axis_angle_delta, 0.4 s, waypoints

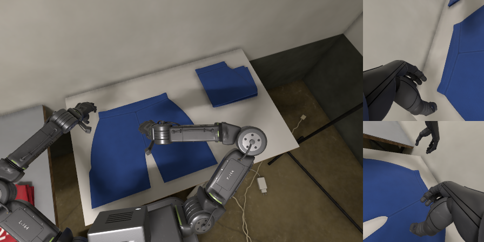R 433 -111 195, -1 1 -100, 87 49 0, 46, tips 13 10 104, 18 68 106, 3 69 105, -10 70 102, -23 71 92. L 604 113 194, 11 13 -99, -82 57 -1, 46, tips 12 -10 104, 18 -68 106, 3 -69 105, -10 -70 102, -23 -71 92. Base. Camera 94 -148 1080, 38 -13 -92, -30 -95 1

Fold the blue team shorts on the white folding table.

right position: -5.6 15.0 -5.7; rotation: 0.04 0.04 1.00 24.2; gripper: 4.6; thumb: 0.0 0.0 0.0; index: 0.0 0.0 0.0; middle: 0.0 0.0 0.0; ring: 0.0 0.0 0.0; little: 0.0 0.0 0.0
left position: 5.1 0.9 -5.6; rotation: 0.20 -0.16 -0.97 24.8; gripper: 4.6; thumb: 0.0 0.0 0.0; index: 0.0 0.0 0.0; middle: 0.0 0.1 0.0; ring: 0.0 0.0 0.0; little: 0.0 0.0 0.0
base: 0.0 0.0 0.0
